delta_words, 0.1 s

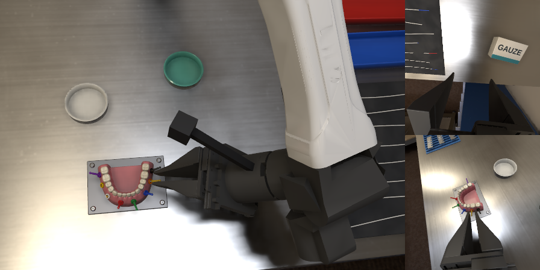R 4 525 143, -68 73 7, 8 -2 100, 12. L 581 449 174, 2 100 2, 100 -2 0, 75. Camera 564, 10 93 36, 99 -11 0

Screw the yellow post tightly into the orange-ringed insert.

R left 1 down 1 near 1 tipaway 0 L right 0 tipaway 0
